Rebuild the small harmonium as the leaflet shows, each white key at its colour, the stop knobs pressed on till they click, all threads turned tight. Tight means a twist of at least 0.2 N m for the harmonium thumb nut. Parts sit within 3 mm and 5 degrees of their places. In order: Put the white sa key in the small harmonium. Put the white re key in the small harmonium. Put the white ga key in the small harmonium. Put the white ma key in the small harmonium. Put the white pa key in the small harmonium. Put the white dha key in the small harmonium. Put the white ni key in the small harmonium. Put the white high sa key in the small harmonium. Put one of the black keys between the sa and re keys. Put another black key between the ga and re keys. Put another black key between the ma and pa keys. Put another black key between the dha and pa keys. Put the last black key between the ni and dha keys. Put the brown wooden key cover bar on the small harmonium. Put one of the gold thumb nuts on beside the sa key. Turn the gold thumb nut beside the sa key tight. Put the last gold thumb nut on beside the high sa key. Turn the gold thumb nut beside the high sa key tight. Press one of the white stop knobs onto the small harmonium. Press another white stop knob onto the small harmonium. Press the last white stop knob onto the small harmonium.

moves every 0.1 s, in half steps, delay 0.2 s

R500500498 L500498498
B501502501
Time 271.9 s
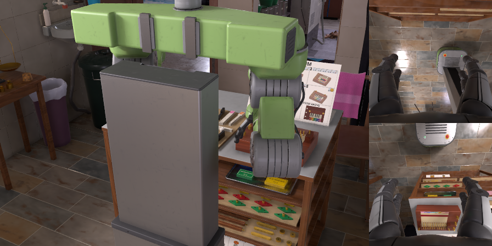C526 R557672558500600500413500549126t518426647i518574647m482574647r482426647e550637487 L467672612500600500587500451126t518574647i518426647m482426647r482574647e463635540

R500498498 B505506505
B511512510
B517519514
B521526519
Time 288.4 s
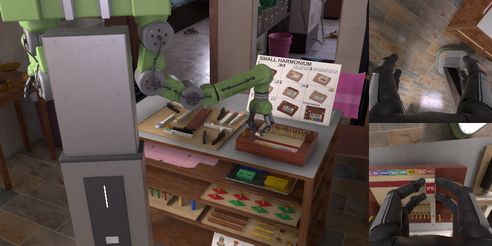C526 R572703637500600500415500553017t518483646i518516645m482516645r482483645e499650616 L333671686500600500600500501126t518574647i518426647m482426647r482574647e365635621

R499522498
R499520498
R499514498
R499506498
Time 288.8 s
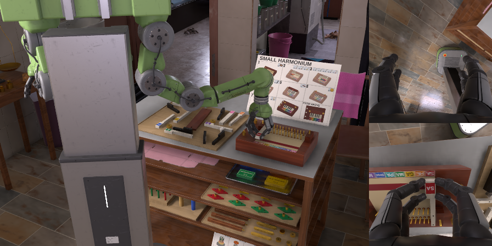C526 R572708637500600500415500553017t518483646i518516645m482516645r482483645e499651616 L333671686500600500600500501126t518574647i518426647m482426647r482574647e365635621

R499502498
hold
hold
hold
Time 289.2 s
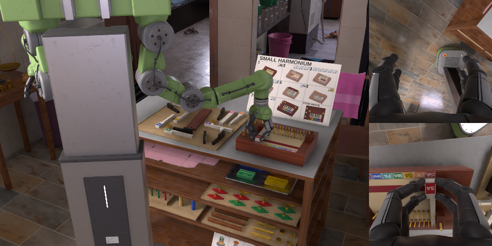C526 R572709637500600500415500553017t518483646i518516645m482516645r482483645e499652616 L333671686500600500600500501126t518574647i518426647m482426647r482574647e365635621

Rt500506498i500492497m500492497r500509497
Rt500501500i500499500m500499500r500501500
Rt500499500i500501500m500501500r500499500
Rt500498500i500501500m500501500r500498500
Rt500498500i500502500m500502500r500498500
Rt500497500i500502500m500502500r500498500
Rt500495500i500505500m500505500r500496500
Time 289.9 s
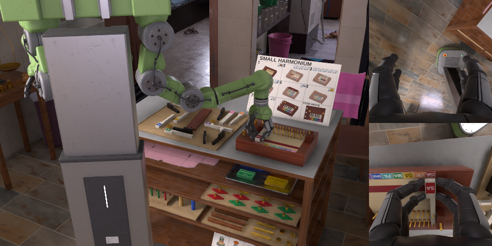C526 R572709637500600500415500553020t518482646i518518646m482518646r482482646e499652616 L333671686500600500600500501126t518574647i518426647m482426647r482574647e365635621

Ri500505500m500505500r500495500
R499498498
Ri500503501m500503501
R499494498r500499501
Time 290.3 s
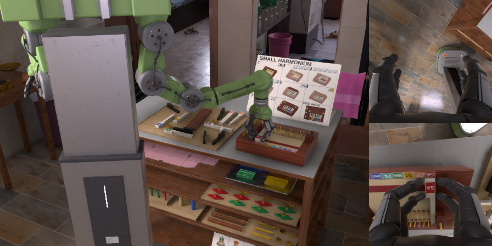C526 R572709637500600500415500553027t518477646i518521646m482521646r482479646e499652616 L333671686500600500600500501126t518574647i518426647m482426647r482574647e365635621

R499486498
R499482498t500499500
R499480498
R499484498
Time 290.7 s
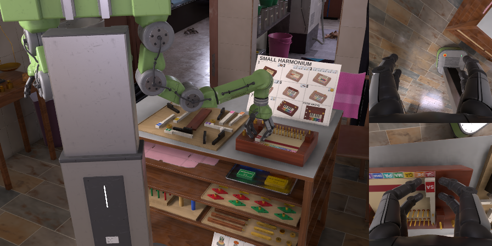C526 R572709637500600500415500553033t518476646i518525647m482525647r482475646e499652616 L333671686500600500600500501126t518574647i518426647m482426647r482574647e365635621

hold
hold
hold
R499490498i500501500r500499500
